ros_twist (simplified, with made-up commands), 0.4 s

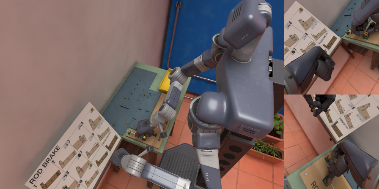R 336 156 26, 0 0 -100, 89 46 0, 0, tips 17 35 106, 19 56 107, 7 44 71, -10 41 63, -22 40 58. L 362 338 66, -1 0 -100, -90 43 1, 0, tips 21 -44 80, 18 -47 124, 6 -44 74, -10 -40 66, -22 -39 60. Base. Camera 138 635 1005, 26 -59 -76, -92 -39 0

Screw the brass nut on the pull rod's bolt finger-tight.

right_twist: {linear: {x: 0.000, y: 0.000, z: 0.000}, angular: {x: 0.00, y: 0.00, z: 0.00}}
right_gripper: {position: 0.005}
right_thumb: {thumb_x: 0.000, thumb_y: -0.003, thumb_z: 0.001}
right_index: {index_x: 0.000, index_y: 0.003, index_z: 0.001}
right_middle: {middle_x: 0.000, middle_y: 0.000, middle_z: 0.000}
right_ring: {ring_x: 0.000, ring_y: 0.000, ring_z: 0.000}
right_little: {little_x: 0.000, little_y: 0.000, little_z: 0.000}
left_twist: {linear: {x: 0.000, y: 0.000, z: 0.000}, angular: {x: 0.00, y: 0.00, z: 0.00}}
left_gripper: {position: 0.000}
left_thumb: {thumb_x: 0.000, thumb_y: 0.000, thumb_z: 0.000}
left_index: {index_x: 0.000, index_y: 0.000, index_z: 0.000}
left_middle: {middle_x: 0.000, middle_y: 0.000, middle_z: 0.000}
left_ring: {ring_x: 0.000, ring_y: 0.000, ring_z: 0.000}
left_little: {little_x: 0.000, little_y: 0.000, little_z: 0.000}
cmd_vel: {linear: {x: 0.000, y: 0.000}, angular: {z: 0.000}}
